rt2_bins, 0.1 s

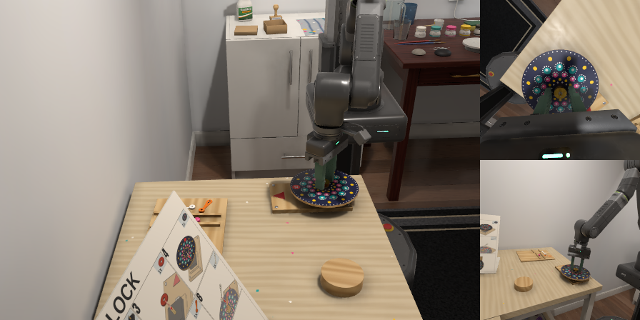R 470 -172 53, 0 0 -100, 77 -64 0, 34. Camera 1432 -363 686, -86 -1 -51, 1 100 -3

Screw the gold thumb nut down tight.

0 128 128 128 128 128 173 177
